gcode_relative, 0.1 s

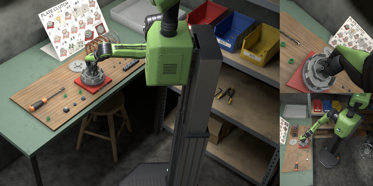R 380 -358 946, -5 -5 -100, 69 -72 0, 0, tips 15 39 123, 17 53 124, 6 44 73, -10 40 65. Base. Camera 275 1262 2317, -7 -72 -69, -100 6 4

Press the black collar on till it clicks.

G91 G1 X0.2 Y0.0 Z-2.6 A0.0 B0.0 C0.4 S1.5
